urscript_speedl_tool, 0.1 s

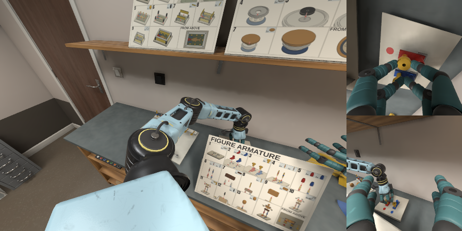R 512 319 245, -10 8 99, 100 0 10, 112, tips 19 -66 131, 19 66 131, -19 66 131, -19 -66 131. L 385 585 450, 18 98 -5, 5 4 100, 20, tips 19 17 130, 19 -18 131, -19 -5 130, -19 5 130. Base. Head 72 38. Camera 656, 0 62 78, 100 0 0

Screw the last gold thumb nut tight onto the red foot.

speedl(in_tool([0.000, 0.000, 0.000, 0.00, 0.00, 0.00]), a=5) # right
rq_move(0) # right
set_thumb([0.000, 0.000, 0.000]) # right
set_index([0.000, 0.000, 0.000]) # right
set_middle([0.000, 0.000, 0.000]) # right
set_ring([0.000, 0.000, 0.000]) # right
speedl(in_tool([0.002, -0.038, 0.001, 0.40, 0.07, 2.16]), a=5) # left
rq_move(244) # left
set_thumb([0.000, 0.000, 0.000]) # left
set_index([0.000, 0.000, 0.000]) # left
set_middle([0.000, 0.000, 0.000]) # left
set_ring([0.000, 0.000, 0.000]) # left
set_base([0.000, 0.000, 0.00])
set_head([0.00, 0.00])
